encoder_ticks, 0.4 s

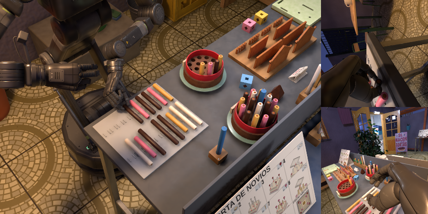R joints 24 64 -4 107 121 -63 5, 410 -248 1157, -15 78 -61, 88 39 28, 24, tips 15 27 124, 23 66 126, 7 66 125, -10 40 66, -21 39 60. L joints 19 9 -69 103 -14 -53 -25, 370 -115 823, 77 8 -63, -7 100 5, 6, tips 15 -30 124, 16 -58 125, 6 -44 74, -10 -41 65, -21 -39 59. Torso joints 354. Base. Camera 1104 -602 1932, -45 42 -79, 68 73 0
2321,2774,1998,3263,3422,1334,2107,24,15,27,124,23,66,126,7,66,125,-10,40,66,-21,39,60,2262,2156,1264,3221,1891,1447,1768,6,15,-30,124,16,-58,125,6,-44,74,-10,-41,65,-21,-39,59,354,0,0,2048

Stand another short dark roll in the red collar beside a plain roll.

2321,2774,1998,3263,3422,1334,2107,24,15,27,124,23,66,126,7,65,125,-10,40,66,-21,39,60,2261,2164,1287,3279,1906,1408,1774,0,16,-41,121,18,-47,121,6,-44,69,-10,-41,61,-20,-39,55,354,0,0,2048
